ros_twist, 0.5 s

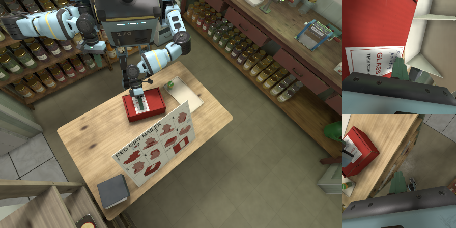R 378 -212 195, 33 0 -94, -32 -94 -11, 0. L 637 -29 95, 71 7 -70, 70 6 71, 0. Base. Camera 1052 -49 950, -37 19 -91, 24 97 10

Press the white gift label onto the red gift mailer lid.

right_twist: {linear: {x: 0.000, y: 0.000, z: 0.000}, angular: {x: 0.00, y: 0.00, z: 0.00}}
right_gripper: {position: 0.000}
left_twist: {linear: {x: -0.040, y: -0.003, z: 0.027}, angular: {x: 0.00, y: 0.00, z: 0.00}}
left_gripper: {position: 0.000}
cmd_vel: {linear: {x: 0.000, y: 0.000}, angular: {z: 0.000}}
